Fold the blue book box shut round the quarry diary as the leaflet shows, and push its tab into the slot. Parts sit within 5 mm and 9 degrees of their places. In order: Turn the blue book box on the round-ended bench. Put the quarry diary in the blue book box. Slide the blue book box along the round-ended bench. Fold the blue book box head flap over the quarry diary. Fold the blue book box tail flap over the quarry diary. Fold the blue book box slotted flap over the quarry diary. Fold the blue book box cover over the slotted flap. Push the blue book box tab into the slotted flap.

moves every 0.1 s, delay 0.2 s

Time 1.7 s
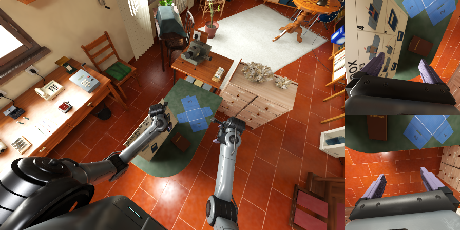C565 R572691308497600507543494590094e545643218 L485697328511599503585492448094e433651258

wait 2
L502499502501503500500
L505498506503507501500
L509497510505511502500
L512495513507515503500
L515493516508520504500
L519491521510524505500
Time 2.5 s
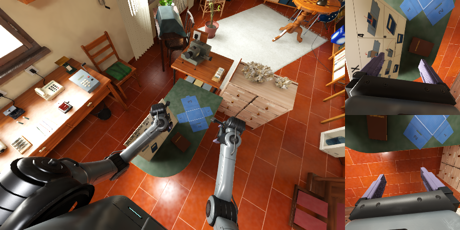C565 R572691308497600507543494590094e545643218 L487697329510599505581495441094e434651259

L523490523512527506500
L527487526514531508500e510494520
L531483528516535510500e512493523
L536479531518538511500e512492522
L539477531519541514500e512491521
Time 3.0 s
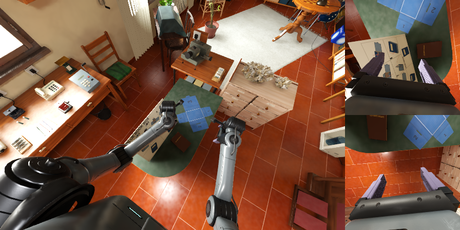C565 R572691308497600507543494590094e545643218 L499692342505597523541519411094e438649268

L543474531520543516500e512489523
L547470531522545519500e512487524
L549468529524547522500e513485525
L552466527526548524500e513484525
L554466523527548527500e513482525
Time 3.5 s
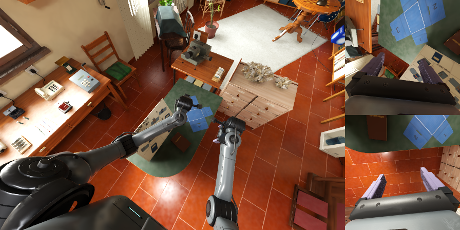C565 R572691308497600508543494590094e545643218 L521678359509585553458551425094e445643281

L554466520528547530500e512479526
L554466517530546532500e512477526
L552468513531545534500e511476525
L548472510532544536500e509475525
L543476509533542537500e508473524
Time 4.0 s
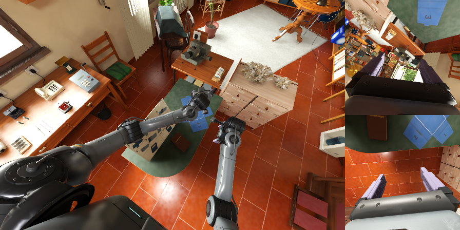C565 R572691308497600508543494590094e545643218 L551659372529559575404523518094e453632296

L538480508534540538500e507471523
L532484508534538538500e507470521
L525488510533536538500e505470520
L517491512532534538500e505469519
L509493515531531537500e503469517
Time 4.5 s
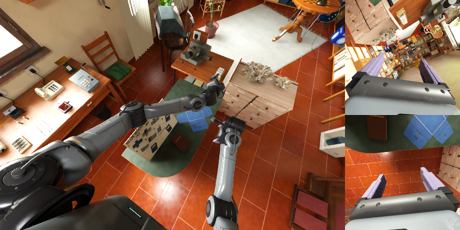C565 R572691308497600507543494590094e545643218 L574647377554540574460435564094e458616309

L503494518530529536500e503469515
L496495521529527535500
L490495524526525533500
L484494526524523531500
L481492526522521529500e500473509
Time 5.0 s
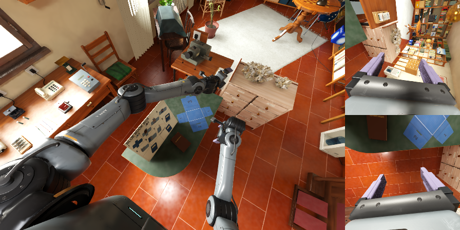C565 R572691308497600508543494590094e545643218 L578643386566542563546412511094e460598318

L477491526519518527500e498477507
L475490526517516525500
L475488525515514523500
L476487522512513520500
L476488520510511518500
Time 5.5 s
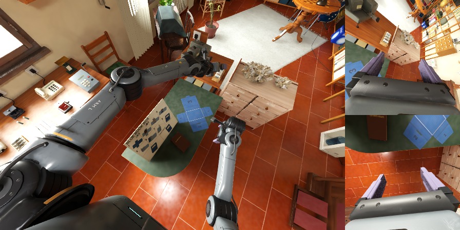C565 R572691308497600508543494590094e545643218 L568639399563552557577450461094e460583323

L477489518509509516500
L481489515507507513500
L484491512505505510500
L488493508504504507500
L492495506502503504500
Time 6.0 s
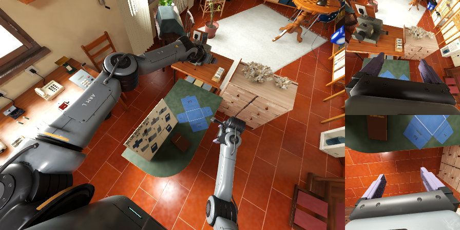C565 R572691308497600508543494590094e545643218 L554632411555562557576492436094e459573325

L496498503501502502500
L499499501
hold
hold
hold
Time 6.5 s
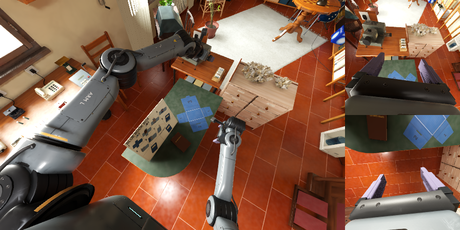C565 R572691308497600507543494590094e545643218 L550630414553563556573500432094e459570325

R500499502500499499500
R500496507502496498500
R501492515504490496500
R500487523505484492500
R500482531506479489500
R499477538508474486500
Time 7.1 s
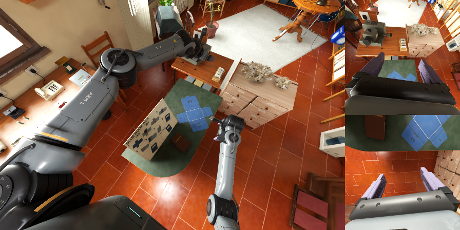C565 R572688312501599511533489594094e546643219 L550630414553563556573500432094e459570325

R497472544509468483500
R493467549509464480500e511486518
R490463553508460476500e512483520
R486460554508456472500e515481520
R484459553507454468500e517479520
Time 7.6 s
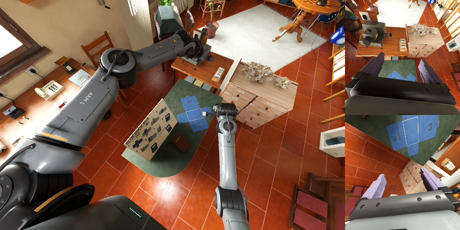C565 R570673336520592533469474591094e552637227 L550630414553563556573500432094e459571325

R480459552505452464500e517476521
R477460548503451461500e517474520
R476463544501451458500e518471519
R478468538500452455500e519469518
R480474533498453453500e518468516
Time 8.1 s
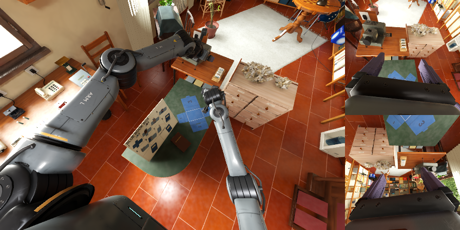C565 R561653362530572562407509535094e561624239 L550630414553563557573500432094e459571325

R485480527496455451500e517466515
R493486521495458450500e517466513
R501490516494460451500
R510494512492463452500
R520496508491467454500
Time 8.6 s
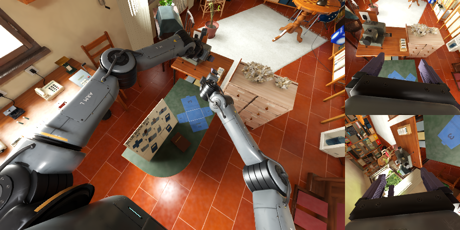C565 R552639380519550584468584457094e570605249 L550630414553563557573500432094e459570325

R527496504491470456500
R534496500491473459500
R538494498490477463500
R540493496490480467500
R540491495490483471500
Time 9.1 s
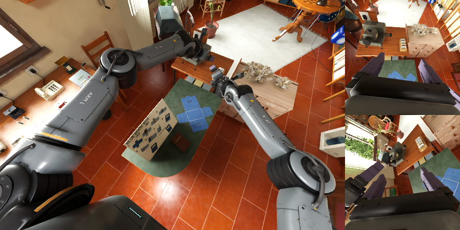C565 R566637383512552584565560454094e578586252 L550629414553563556573500432094e459570325

R539490494491486475500
R534489494492488479500
R529491494493491483500
R523492495495493488500
R516495496496496492500
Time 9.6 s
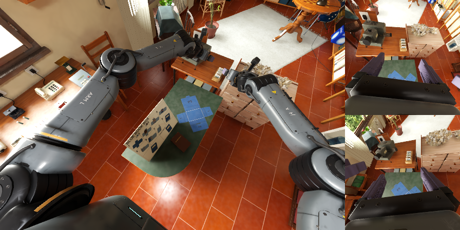C565 R585632380516559579594515470094e582572252 L550629414553563556573500432094e459570325

R509497498498498496500
hold
hold
hold
B500499501
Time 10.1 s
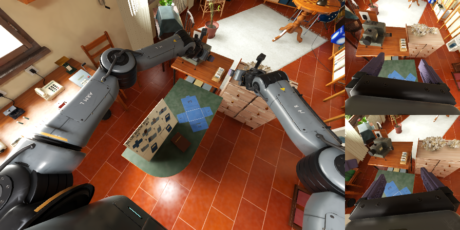C565 R592629379518561577597500477094e583569252 L550629414553563556573500432094e459570325

B498492506
B496481515
R501501498500500499500 B494469524
R501500499 B493459532
B492450538
B491444543
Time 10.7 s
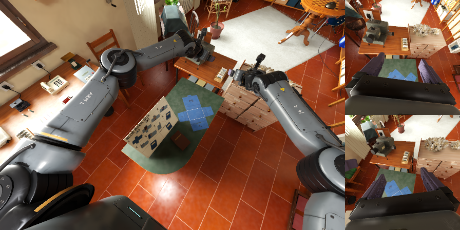C565 R592629379518561577597500477094e583569252 L550629414553563556573500432094e459571325

B490440547
B490438549
B490438549
B491441546
B492446542
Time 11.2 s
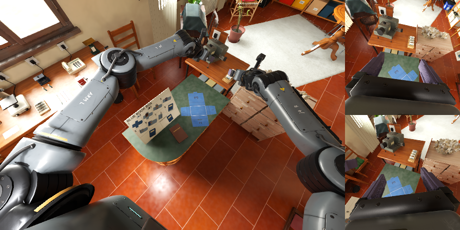C565 R592629379518561577597500477094e581569252 L550629414553563556573500432094e458570328

B492453537
B493462530
B495473521
B497484512
hold
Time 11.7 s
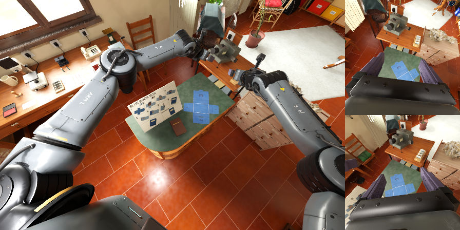C565 R592629379518561577597500477094e583569252 L550630414553563556573500432094e458570325

hold
hold
hold
hold
hold
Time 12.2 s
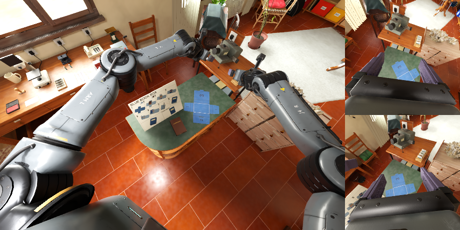C565 R592629379518561577597500477094e583569252 L550629414553563557573500432094e459570325

hold
R500502500 L500502500
R500505500e500505500 L500505500e500505500
R500509500e500509500 L500509500e500510500
R500512500e500512500 L500512500e500513500
R500514500e500515500 L500514500e500514500
R500517500e500517500 L500517500e500516500
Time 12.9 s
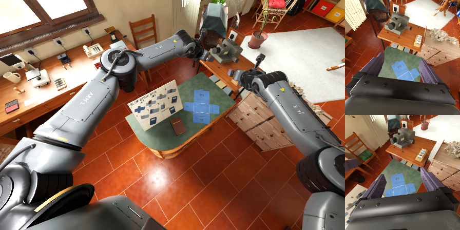C565 R592630379518561577597500477094e583569252 L550630414553563556573500432094e459571325

R501520500e500519500 L500521500e500519500
R499524500e500523500 L500524499e500523500
R500523500e500522500 L500523500e500522500
R500522500e500521500 L499522501e500521500
R500522500e500521500 L500522500e500522500
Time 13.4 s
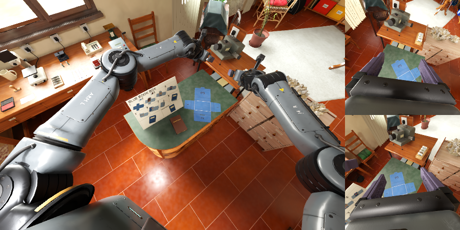C565 R592631379518561577597500477094e582569252 L550631414553563556573500432094e459571325

R500521499e500520500 L500521500e500521500
R500521500e500521500 L500521500e500521500
R501521500e500522500 L500521500e500521500
R500519500e500520500 L500519500e500519500
R500519500e500519500 L500519500e500519500
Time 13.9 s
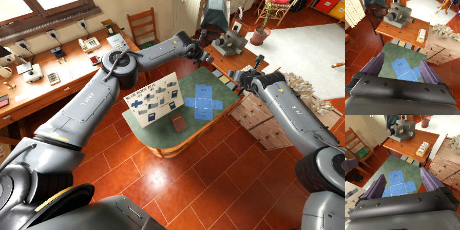C565 R592631379518561577597500477094e582569252 L550631414553563556573500432094e459571325

R500520500e500519500 L500519499e499520501
R500519500e500519500 L500519500e499519500
R500520500e500520500 L500520500e500520500
R500521500e500522500 L500521500e500521500
R500519500e500519500 L500520500e500519500
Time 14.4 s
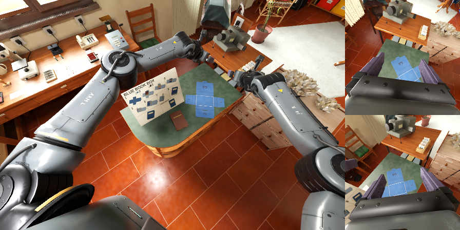C565 R592631379518561577597500477094e582571252 L550631414553563556573500432094e459573325

R500518500e500518500 L500518500e500518500
R500518500e500519500 L500518500e500519501
R500520500e501519500 L499519500e500519500
R500516500e500516500 L500516500e500516500
R500515500e501515500 L500516500e500516500
